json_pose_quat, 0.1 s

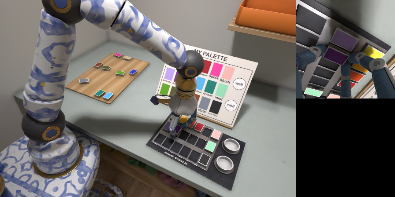R 289 -351 27, 6 -1 -100, 98 -18 7, 32, tips 0 -46 147, 10 8 147, -12 7 147. Base. Camera -199 -407 540, 72 26 -64, 37 -93 4
{"arm": {"position": [0.289, -0.351, 0.027], "rotation": [0.024, 0.769, 0.638, 0.022], "gripper": 0.032, "thumb": [0.000, -0.046, 0.147], "index": [0.010, 0.008, 0.147], "middle": [-0.012, 0.007, 0.147]}, "base": [0.000, 0.000, 0.000]}

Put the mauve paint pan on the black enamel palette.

{"arm": {"position": [0.290, -0.350, 0.024], "rotation": [0.024, 0.769, 0.638, 0.020], "gripper": 0.028, "thumb": [0.000, -0.043, 0.147], "index": [0.009, 0.007, 0.146], "middle": [-0.010, 0.005, 0.147]}}
